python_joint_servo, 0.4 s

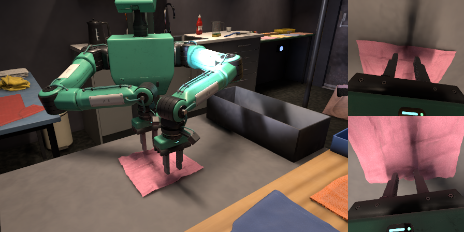R joints 78 15 -79 91 78 -97 47, 574 18 42, -1 1 -100, 46 -89 -1, 35. L joints 92 16 -100 63 96 -82 73, 731 92 44, 0 -1 -100, 45 -89 1, 36. Torso joints 449. Base. Camera 1437 32 534, -91 9 -40, 10 99 -2
right.servo_j([1.355, 0.254, -1.385, 1.584, 1.370, -1.696, 0.817])
right.gripper.move(0.035)
left.servo_j([1.612, 0.287, -1.750, 1.103, 1.684, -1.433, 1.276])
left.gripper.move(0.036)
torso.move(0.449)
base.move(0.000, 0.000, 0.000)

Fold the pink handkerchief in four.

right.servo_j([1.339, 0.250, -1.398, 1.562, 1.350, -1.674, 0.795])
left.servo_j([1.596, 0.294, -1.764, 1.106, 1.676, -1.402, 1.282])
